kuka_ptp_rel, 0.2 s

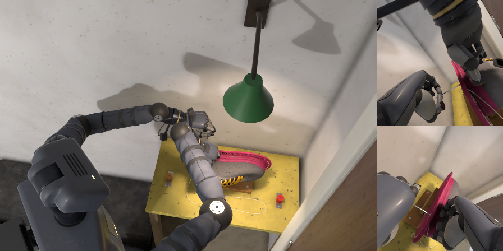R joints 85 -9 -95 73 58 -97 124, 537 124 205, -2 14 -99, 77 -63 -10, 5, tips 17 32 107, 18 61 108, 6 43 74, -10 41 66, -21 39 60. L joints 22 44 -23 105 64 -35 -12, 600 195 210, 43 -34 -84, -70 47 -55, 0, tips 17 -39 106, 19 -51 108, 7 -44 68, -10 -41 61, -21 -40 55. Torso joints 769. Base. Camera 119 -448 1487, 28 47 -83, 87 -50 1

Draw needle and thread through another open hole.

R: PTP_REL {A1 -0.01, A2 -0.01, A3 0.00, A4 -0.05, A5 0.00, A6 0.02, A7 -0.03}
R: GRIP(5.1)
L: PTP_REL {A1 -0.03, A2 -0.06, A3 -0.04, A4 -0.03, A5 -0.07, A6 0.05, A7 0.00}
